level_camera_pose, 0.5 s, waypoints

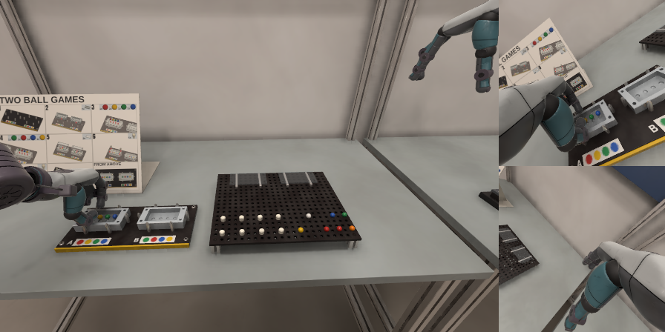R 455 104 564, 0 100 0, -39 0 92, 119, tips 21 -14 152, 30 130 154, 6 130 155. L -380 401 439, 0 99 13, 6 13 -99, 4, tips 24 -40 133, 26 -75 135, 9 -54 86. Base. Head -23 31. Camera 1242, 0 52 86, 100 0 0
R614526391500600500461500592119t500500500i500500500m500500500 L405600360500599513506513401004t500500500i500500500m500500500 B500500500 E500500

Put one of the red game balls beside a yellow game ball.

L421591358500599513505512401005m500499507
